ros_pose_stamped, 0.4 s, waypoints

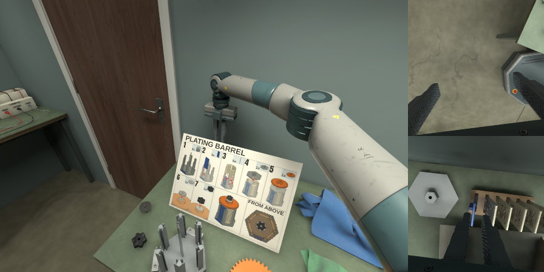R 789 -127 180, -1 -2 -100, -52 -85 2, 20. L 401 521 373, 0 0 -100, 0 -100 0, 128. Base. Camera 144 -5 623, 84 -7 -54, -8 -100 0
right_pose: {position: {x: 0.7893, y: -0.1271, z: 0.1797}, orientation: {x: 0.962, y: -0.272, z: -0.002, w: 0.009}}
right_gripper: {position: 0.0200}
left_pose: {position: {x: 0.4010, y: 0.5206, z: 0.3727}, orientation: {x: 1.000, y: 0.000, z: -0.001, w: 0.000}}
left_gripper: {position: 0.1280}
base: {forward: 0.0000, left: 0.0000, turn_left: 0.000}

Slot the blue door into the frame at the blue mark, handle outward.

right_pose: {position: {x: 0.7888, y: -0.1230, z: 0.1244}, orientation: {x: 0.964, y: -0.263, z: -0.009, w: 0.022}}
left_pose: {position: {x: 0.4014, y: 0.5210, z: 0.3723}, orientation: {x: 1.000, y: 0.000, z: -0.001, w: 0.000}}
base: {forward: -0.0001, left: 0.0001, turn_left: 0.000}
